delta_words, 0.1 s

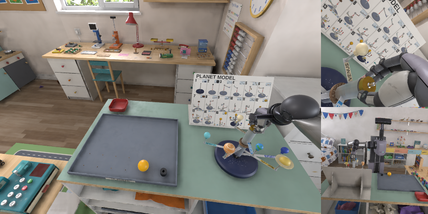R 357 410 356, 0 100 -1, 29 1 96, 22, tips 14 21 104, 20 55 105, 5 56 105, -9 34 53. Base. Head -8 41. Camera 1439, 0 65 76, 100 0 0

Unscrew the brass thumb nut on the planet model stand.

R right 1 tipaway 1 ccw 33 close 16t501518494i499490496m500491496r500500498 B500500500
